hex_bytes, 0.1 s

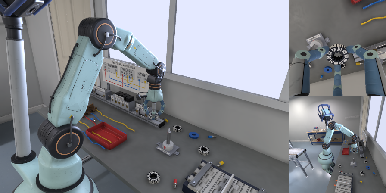R 56 494 897, -1 100 0, 7 0 100, 48, tips 0 -31 146, 28 16 146, -29 16 146. Base. Camera 655, 1 40 92, 100 -2 0

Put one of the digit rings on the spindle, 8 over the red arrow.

6EF7598037FD8039D9C40800800800800800800800800800800800800
